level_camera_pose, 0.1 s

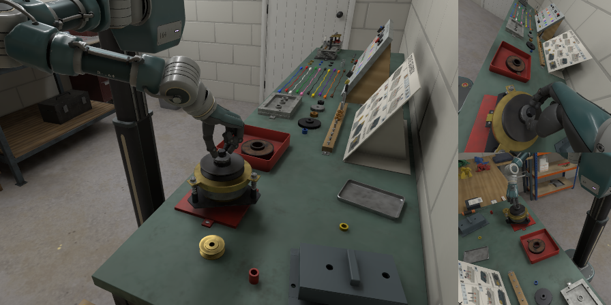R -26 371 643, -1 100 0, 76 0 65, 25, tips 15 27 124, 23 67 126, 7 67 125, -10 40 66, -22 39 59. Base. Camera 534, -1 51 86, 100 2 0
R493593411499600500576500565025t500500500i500500500m500500500r500500500l500500500 B500500500

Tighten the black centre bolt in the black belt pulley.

R494593411499600500535500594025r500500499
